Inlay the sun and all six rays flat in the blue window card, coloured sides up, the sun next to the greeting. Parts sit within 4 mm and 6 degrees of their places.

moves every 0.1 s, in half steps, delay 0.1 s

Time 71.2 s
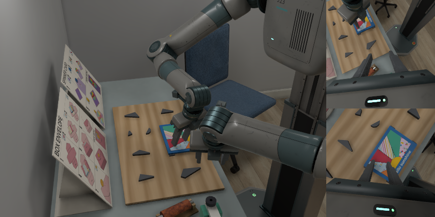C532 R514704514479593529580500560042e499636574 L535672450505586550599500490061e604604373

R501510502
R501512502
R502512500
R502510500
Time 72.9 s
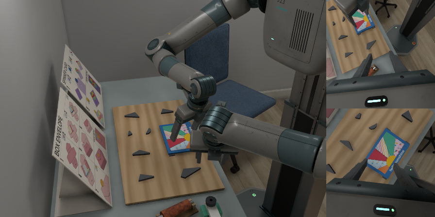C532 R518695515479594528579500561096e496633573 L535672450505586550599500490061e604605373

R501496502
R502498500500500500500
hold
hold
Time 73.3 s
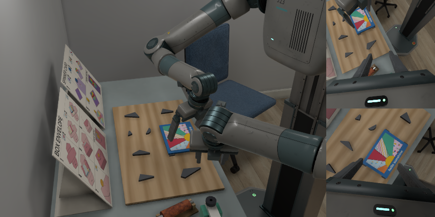C532 R519694515479594528580500561126e496633572 L535672450505586550599500490061e604605373

R500492502500496500500
R495484503500490500500
R491470504500482500500e481468501
R487458503500472500500e467446500
R483448504500462500500e457426497
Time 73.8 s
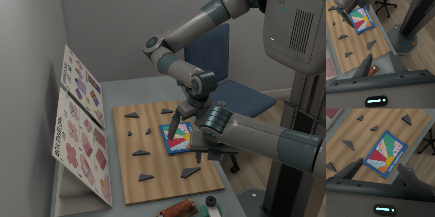C532 R518692515478594527577499564126e495631572 L535672450505586550599500490061e604605373

R481444503500456500500e456422501
R481446503500458500500e458418504
R483450504500462500500e462420505
R486462505500470500500e472434505
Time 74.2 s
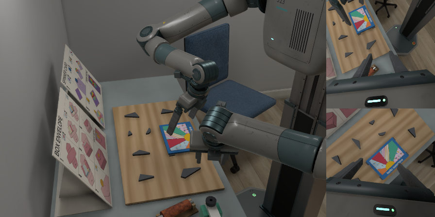C532 R515683515472594521561500579126e488619572 L535672450505586550599500490061e604605373

R491472504500478500500
hold
R500492502500494500500
hold
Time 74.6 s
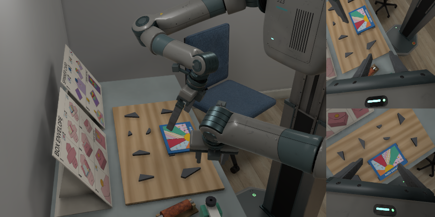C532 R513678516469594517549500587126e485611573 L535672450505586550599500490061e604604373

hold
hold
hold
hold
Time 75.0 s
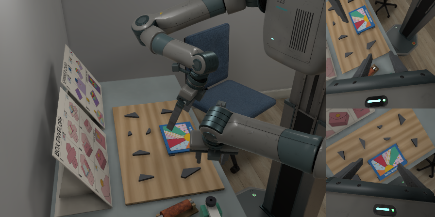C532 R513678516469594517548500588126e485611573 L535672450505586550599500490061e604604373

hold
hold
hold
hold
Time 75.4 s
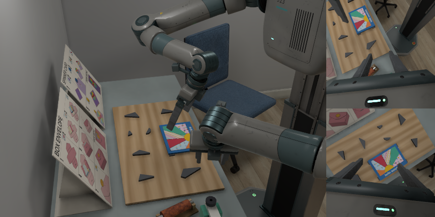C532 R513678516469594517548500588126e485611573 L535672450505586550599500490061e604604373

done
